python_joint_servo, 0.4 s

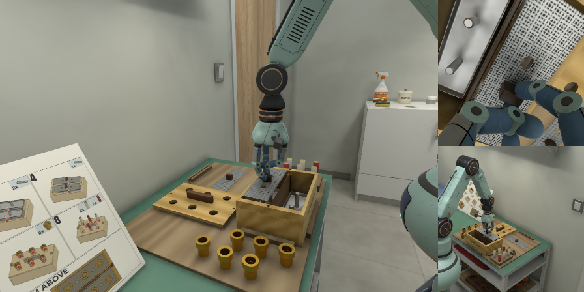R joints -26 28 120 -4 26 14, 384 188 123, 3 2 -100, 96 27 3, 17, tips 0 22 118, 13 6 148, -12 7 148. Torso joints 314. Base. Camera 42 701 399, 68 -66 -30, -71 -71 -5
arm.servo_j([-0.447, 0.484, 2.090, -0.077, 0.461, 0.239])
arm.gripper.move(0.017)
arm.move_thumb(0.000, 0.022, 0.118)
arm.move_index(0.013, 0.006, 0.148)
arm.move_middle(-0.012, 0.007, 0.148)
torso.move(0.314)
base.move(0.000, 0.000, 0.000)

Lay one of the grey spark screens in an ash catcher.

arm.servo_j([-0.445, 0.540, 2.090, -0.088, 0.406, 0.248])
arm.gripper.move(0.002)
arm.move_index(-0.002, 0.004, 0.141)
arm.move_middle(0.003, 0.006, 0.141)
